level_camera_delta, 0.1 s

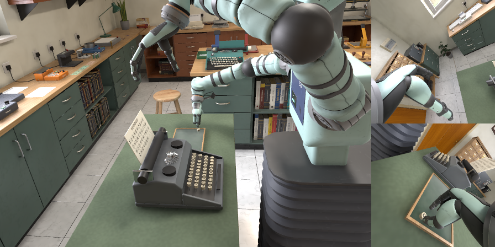R 19 701 1338, 0 100 -1, -27 -1 -96, 11, tips 13 23 104, 13 56 106, 6 37 63. L -82 201 665, 0 100 0, 92 0 39, 81, tips 13 10 103, 18 -89 104, 3 -90 105. Base. Camera 746, -3 46 89, 100 7 0

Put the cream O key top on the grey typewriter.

R499504502501502500500t500500500i500500500m500500500 L500500500500500500500 B500500500
